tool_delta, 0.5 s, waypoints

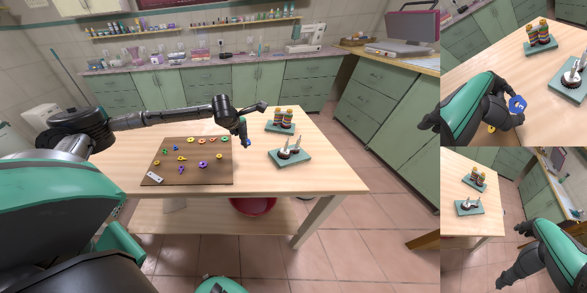R 289 149 148, 0 100 0, 56 0 83, 96, tips 15 -12 123, 21 106 124, 4 106 125, -13 107 122, -28 104 102. L 71 368 452, 25 97 -5, -16 -1 -99, 22, tips 15 -20 125, 15 -71 125, 6 -43 67, -10 -42 60, -21 -41 54. Base. Head 34 34. Camera 1292, -5 65 75, 100 8 0

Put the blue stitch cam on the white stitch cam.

R500500500500500500500t500500500 L637473510496500516485t500494499i500506500m500500500r500500499l501500499 B500500500
